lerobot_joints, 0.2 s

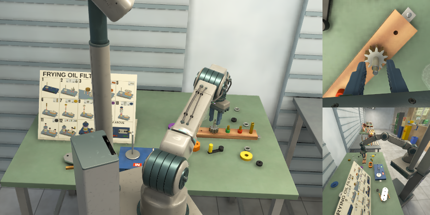R joints -40 67 10 54 -11 61 30, 554 474 84, 0 -1 -100, -33 94 -1, 32. Torso joints 600. Base. Camera -307 -706 1060, 37 76 -54, 91 -41 4
{"j1.pos": -39.6, "j2.pos": 66.5, "j3.pos": 9.9, "j4.pos": 53.6, "j5.pos": -10.9, "j6.pos": 61.1, "j7.pos": 29.6, "grip.pos": 29, "t1.pos": 599.7, "forward.pos": 0.0, "left.pos": 0.0, "turn_left.pos": 0.0}

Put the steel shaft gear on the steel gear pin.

{"j1.pos": -39.7, "j2.pos": 67.6, "j3.pos": 9.8, "j4.pos": 53.7, "j5.pos": -10.9, "j6.pos": 59.8, "j7.pos": 29.6, "grip.pos": 29, "t1.pos": 599.8, "forward.pos": 0.3, "left.pos": 0.0, "turn_left.pos": 0.0}
